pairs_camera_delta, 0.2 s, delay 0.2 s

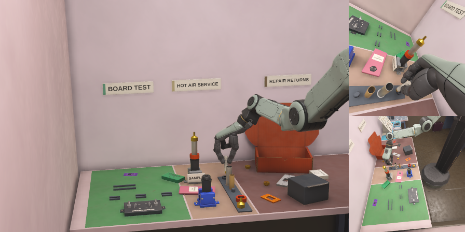R 211 175 1894, 2 97 24, -91 -8 41, 5, tips 20 43 148, 31 67 150, 8 68 150, -13 49 72. Camera 733, -2 -97 -24

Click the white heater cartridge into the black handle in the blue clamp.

position x=-17 y=-59 z=-50 rotation rx=-0.2 ry=+0.0 rz=-0.1 grip=-5 thumb thumb_x=+1 thumb_y=+15 thumb_z=-5 index index_x=-2 index_y=-7 index_z=-3 middle middle_x=-1 middle_y=-9 middle_z=-4 ring ring_x=+0 ring_y=+1 ring_z=-4
